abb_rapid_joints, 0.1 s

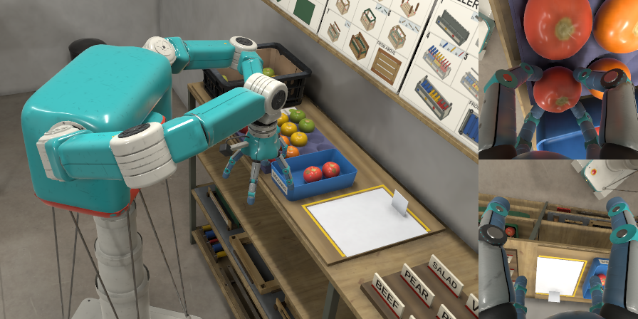R joints 111 57 -84 96 -64 92 151, 449 -177 285, 0 0 -100, 0 100 0, 126, tips 0 -73 123, 72 0 123, 0 72 123, -72 0 123. L joints 57 63 -60 126 -117 91 154, 414 262 53, 25 9 -97, 14 98 12, 50, tips 0 31 123, 32 0 123, 0 -32 123, -31 0 123. Torso joints 454. Base. Camera 605 -1138 1011, -17 80 -57, 97 23 4
T_ROB_R: MoveAbsJ [111.0,57.1,-83.7,95.5,-63.6,92.1,151.0], vmax, fine, tool0;
T_ROB_R: g_MoveTo 126.1;
T_ROB_R: Set_thumb [0.0,-72.6,123.2];
T_ROB_R: Set_index [72.4,0.0,123.3];
T_ROB_R: Set_middle [0.0,72.4,123.3];
T_ROB_R: Set_ring [-72.4,0.0,123.3];
T_ROB_L: MoveAbsJ [57.0,62.6,-59.8,125.7,-116.8,90.8,153.8], vmax, fine, tool0;
T_ROB_L: g_MoveTo 49.9;
T_ROB_L: Set_thumb [0.0,31.4,123.0];
T_ROB_L: Set_index [32.3,0.0,123.2];
T_ROB_L: Set_middle [0.0,-31.8,123.0];
T_ROB_L: Set_ring [-31.0,0.0,122.8];
Set_torso [453.6];
Set_base [0.0,0.0,0.0];

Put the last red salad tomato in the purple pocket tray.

T_ROB_R: MoveAbsJ [111.0,57.1,-83.7,95.6,-63.6,92.1,151.0], vmax, fine, tool0;
T_ROB_R: Set_middle [0.0,72.3,123.3];
T_ROB_L: MoveAbsJ [58.0,63.2,-58.7,126.5,-114.9,91.9,154.0], vmax, fine, tool0;
T_ROB_L: g_MoveTo 55.7;
T_ROB_L: Set_thumb [0.0,34.4,123.0];
T_ROB_L: Set_index [36.3,0.0,123.2];
T_ROB_L: Set_middle [0.0,-35.8,123.0];
T_ROB_L: Set_ring [-35.1,0.0,122.8];
